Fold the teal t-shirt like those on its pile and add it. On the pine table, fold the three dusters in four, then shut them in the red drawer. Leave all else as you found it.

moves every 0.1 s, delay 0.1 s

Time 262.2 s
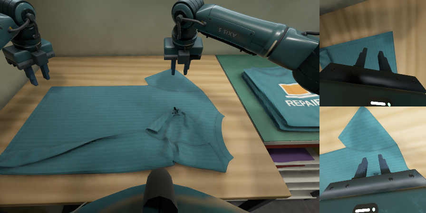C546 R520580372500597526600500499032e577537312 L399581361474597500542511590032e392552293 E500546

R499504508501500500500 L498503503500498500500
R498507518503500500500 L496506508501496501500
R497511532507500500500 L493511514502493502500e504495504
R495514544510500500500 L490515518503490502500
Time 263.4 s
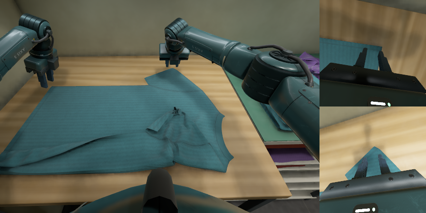C546 R516595408500584555600500499032e555545314 L391595376467594500504501600032e402552302 E500546

R499513508 L498513503
R499512507 L498512502
R499511505 L499511502
R500511503 L499511501
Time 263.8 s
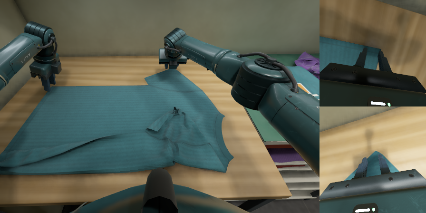C546 R516600412500581559600500499032e549548313 L389601377466594500499500600032e404554303 E500546

R500508502 L499508501
R500505501 L500505500
L500503500500499500497
L500503500500499500496
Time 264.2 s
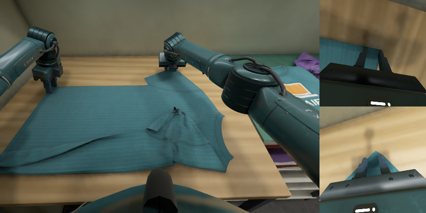C546 R516604413500581559600500499032e545550313 L389604378466594500500500600032e405555303 E500546

L500503500500500500509
hold
hold
hold
